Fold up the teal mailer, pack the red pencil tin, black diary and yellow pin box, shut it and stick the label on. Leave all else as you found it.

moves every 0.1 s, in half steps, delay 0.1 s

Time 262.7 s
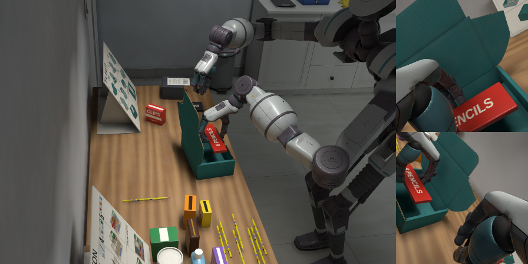C534 R522742687494600493438491422004t521546654i530570654m506571654e605710803 L532758623498600499596502528049t520481653i529412654m505411654e624725536

hold
hold
L499498498
hold
Lt502474495
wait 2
L495520497
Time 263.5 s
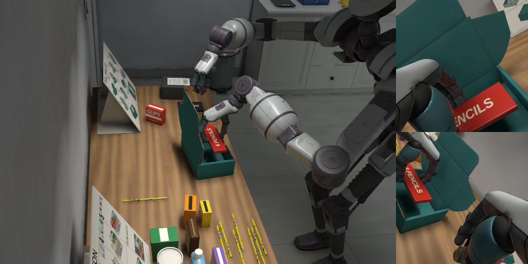C534 R522742687494600493438491422004t521546654i530570654m506571654e605710803 L532758623498600500596502528049t520481653i529412654m505411654e625725536

L489540497
L489554497
L491558498e509518504
L495560497
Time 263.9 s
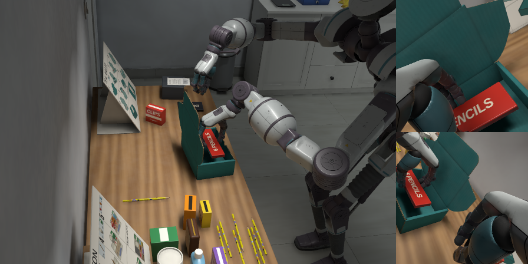C534 R522742687494600493438491422004t521546654i530570654m506571654e605710803 L530767622499600499596502528049t520481653i529412654m505411654e626729537

L496556499
L498550499
L500538500
L500528500
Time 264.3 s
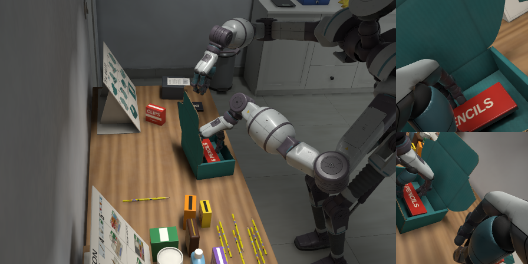C534 R522742687494600493438491422004t521546654i530570654m506571654e605710803 L529777622499600500596501528049t520481653i529412654m505411654e628733538

L500522500
L500512500
hold
hold
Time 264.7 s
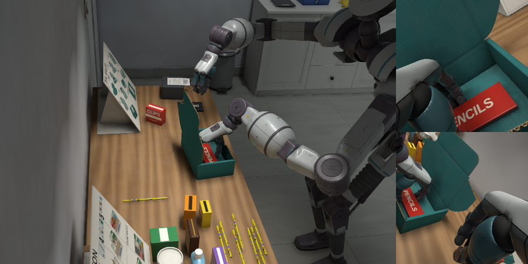C534 R522742687494600493438491422004t521546654i530570654m506571654e605710803 L529782622498600500596502528049t520481653i529412654m505411654e629735539

Lt503474495
Rt500499499i500501500m500501500 Lt502481497i500512498m501507498
R498500507500496500500t500495499i500505500m500504500 Lt501493499i500504499m500502499
R495502514500492500500t500492500i500508500m500508500 Lt499500500i500499500m500499500
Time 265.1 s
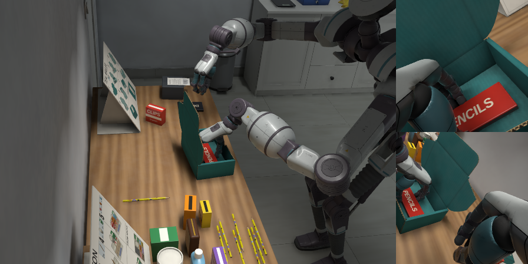C534 R522742687494600493438491422005t522546653i530570654m506571654e605710803 L529782622498600500596502528050t521481653i529411655m506411654e629735539

R495502520502488499500t500489500i500511500m500510500 Lt499500500
R494504522502486499500t500489500i500511500m500511500 Lt499501500m500499500
R492502525500484500500t500488500i500511500m500511500 Li500499500m500499500
R493504527501482498500t500488500i500511500m500511500 L500496500t500502500i500497500m500497500e495492497
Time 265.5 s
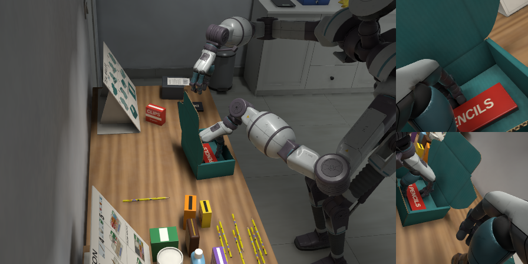C534 R521742692495600494447492416033t521532653i530585654m506585654e607709804 L529782622498600500596502528054t520484653i529410655m505409655e629735539

R491502529501480498500t500488500i500511500m500511500 L502474499t501505500i500491500m500492500e490484494
R489502530502480499500t500489500i500511500m500511500 L502450499t501504500m500492500e488478495
R490502532502480499500t500489500i500511500m500511500 L502432501t501501500e486474495
R492504531502480499500t500489500i500511500m500511500 L504424499t501498500e486470493
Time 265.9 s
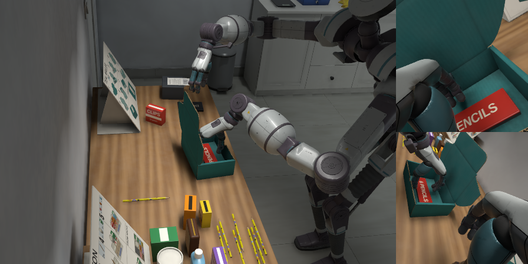C534 R519743698496600494458493409057t521519653i530597654m506597654e607708805 L530775622498600500596502528065t520487653i529402655m505401655e628733537

R492506531502480499500t500488500i500511500m500511500 L512430484500506500500t501497500e500468477
R491504529502480499500t500488500i500511500m500511500 L521438463500512500500e521466455
R491502529504480499500t500488500i500511500m500511500 L532448433501518502500e550464433
R491502527504482499500t500491500i500509500m500509500 L541462414501524502500e577462415
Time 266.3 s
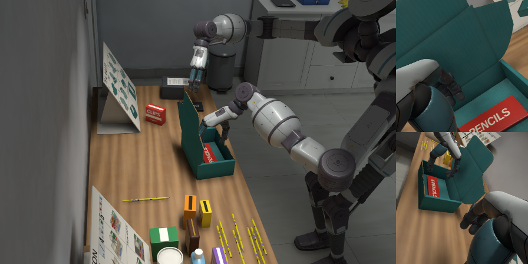C534 R517744706497600495475494403090t521503653i530613654m506613654e607708805 L534759614497600499598503520064t521484653i529401655m505400655e632724528

R491502527503482497500 L545468405501526502500e590460412
R491504529503480497500 L545470405501526502500e596458416
R490504532502480499500 L544470408501528502500e602454423
R490506532502480499500 L544470408501528502500e604450431
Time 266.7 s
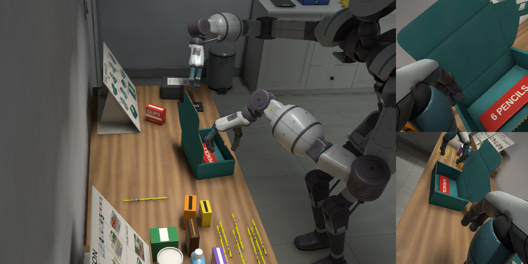C534 R515744711499600496487496401100t521498653i530618654m506618654e605709803 L542753597495600499600505503064t521484653i529401655m505400655e647717514

R492508531504480499500 L545470405502526501500e605446437
R491512529504480499500 L545470405502526501500e603448445
R490518532504482499500 L543470406503526503500e602446454
R490526532503482497500 L540472411501526504500e595446462
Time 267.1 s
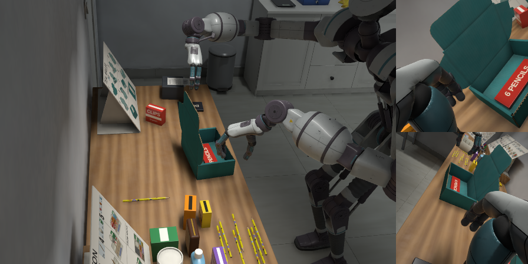C534 R513747719499600497504497400100t521498653i530618654m506618654e603709801 L553746575492600501598508480064t521484653i529401655m505400655e674703499

R493538527502486499500 L534474425501522502500
R493548520502492499500 L526480441502516499500
R494554516502496499500 L515490465502508499500
R496554509
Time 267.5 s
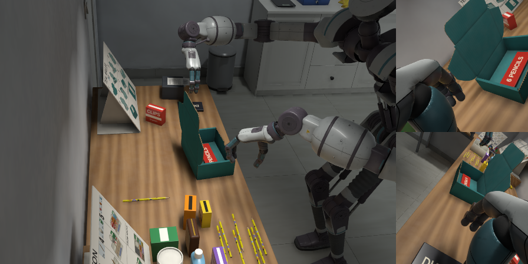C534 R512755723500600498511498401100t521498653i530618654m506618654e603711800 L558741563491600502595509469064t521484653i529401655m505400655e685697495

R499548504e504508499
R499544502
R499534502
R500528500 L500502500
